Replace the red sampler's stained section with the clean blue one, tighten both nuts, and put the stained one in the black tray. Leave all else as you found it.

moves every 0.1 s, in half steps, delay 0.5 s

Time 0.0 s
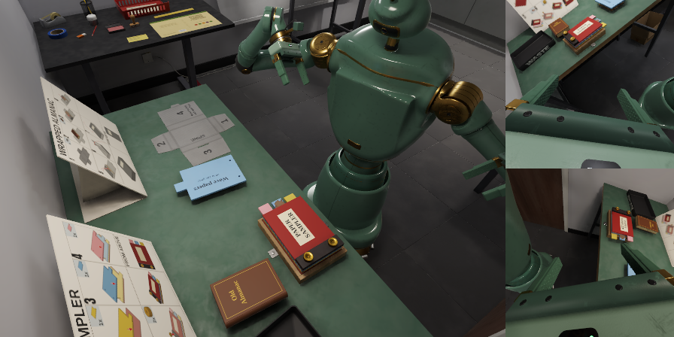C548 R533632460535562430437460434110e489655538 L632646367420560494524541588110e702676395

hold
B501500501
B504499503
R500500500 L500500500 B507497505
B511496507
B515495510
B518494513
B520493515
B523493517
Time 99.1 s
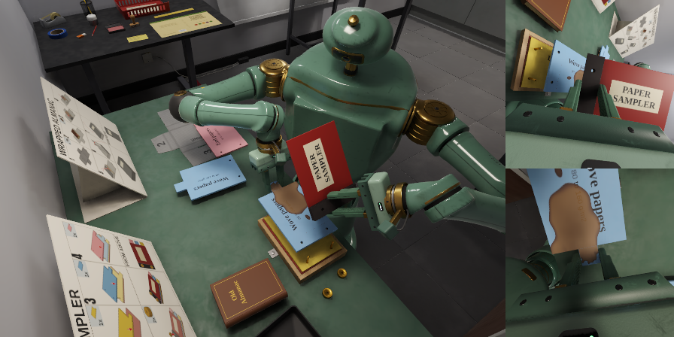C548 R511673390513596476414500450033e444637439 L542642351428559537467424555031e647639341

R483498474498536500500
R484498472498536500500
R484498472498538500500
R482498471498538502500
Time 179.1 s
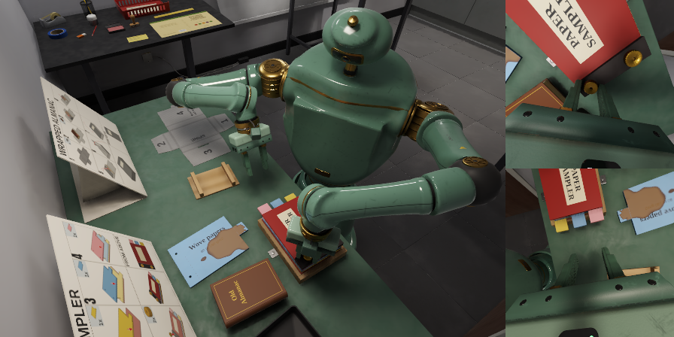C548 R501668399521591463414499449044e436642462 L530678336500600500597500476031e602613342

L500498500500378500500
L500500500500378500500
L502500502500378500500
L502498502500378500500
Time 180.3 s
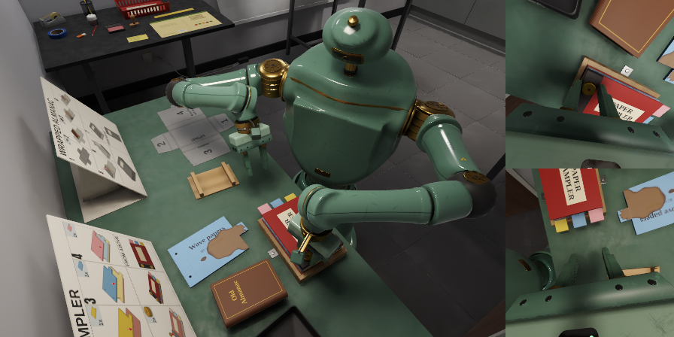C548 R501668399521591464414499449044e436642462 L530678336500600501423500563031e603620339

L502498502500378500500
L502498502500378500500
L500500502500378500500
L500500500500396500482
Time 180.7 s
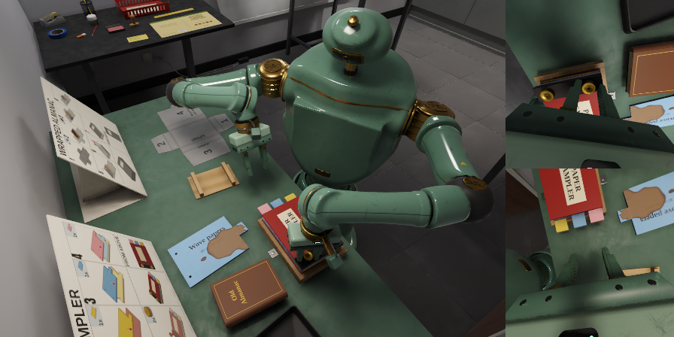C548 R501668399521591463414499449044e436642462 L530678336500600500402500480031e603623339

L500500500500478500500
L500498502500568500500
L500500500500614500500
L500498500500622500500
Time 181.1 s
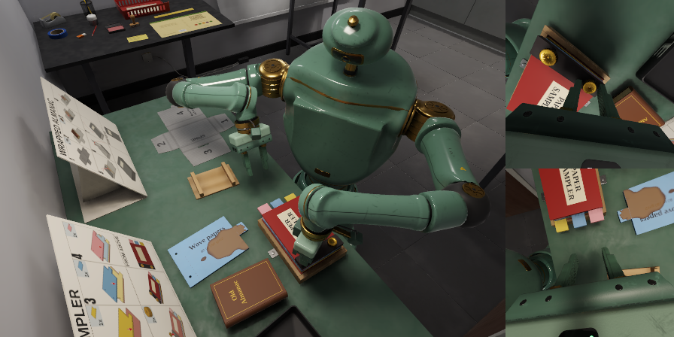C548 R501668399521591463414499449044e436642462 L530678336500600500455500411031e603627338

L500498500500622500500
L500498498500622500500
L498498498500624500500
L498498498498624500500
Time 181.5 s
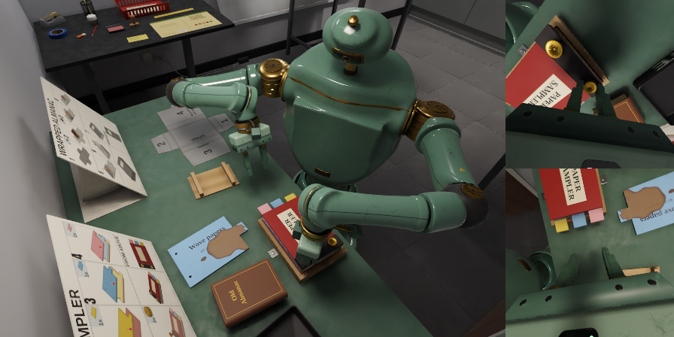C548 R501668399521591463414499449044e436642462 L530678336500600500453500412024e603628338

L498498498498622502500
L496498497500622502500
L496498497500624502500
L496498497500624502500
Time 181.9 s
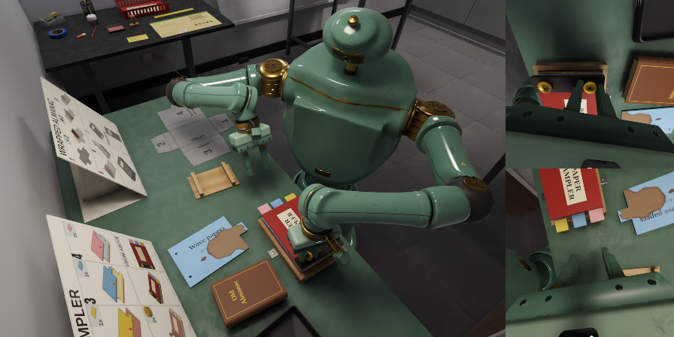C548 R501668399521591463414499449044e436642462 L531678337500600501402500482024e603624339

L494498497500622502500
L494498499500622502500
L494498499500622502500
L494498499500622502500
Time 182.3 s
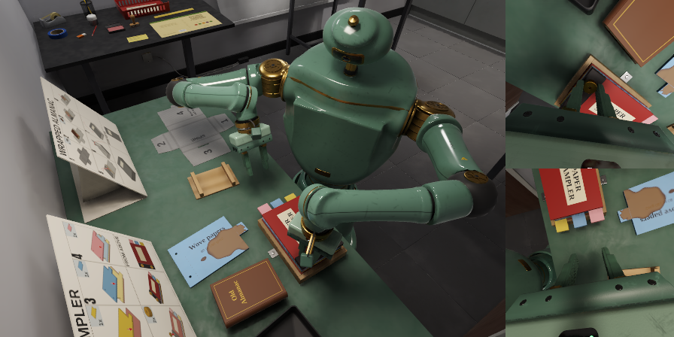C548 R501668399521591463414499449044e436642462 L531678337501600501424500566024e603620339

L494498499502624502500
L494498501502624502500
L494498501502622502500
L496498501500622502500
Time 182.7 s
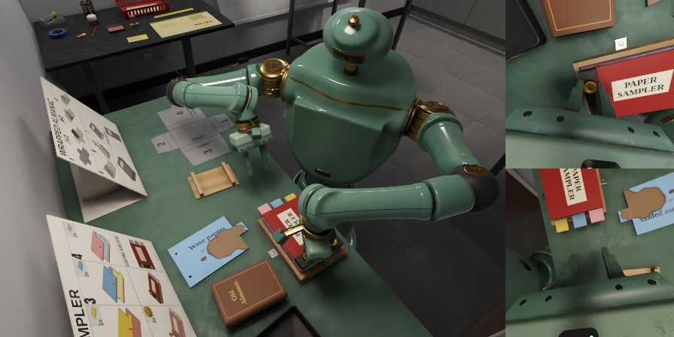C548 R501668399521591463414499449044e436642462 L531678336501600500504500600024e602617340

L496498501500622500500
L496498503500624500500
L496498503500622500500
L497498504500614500500
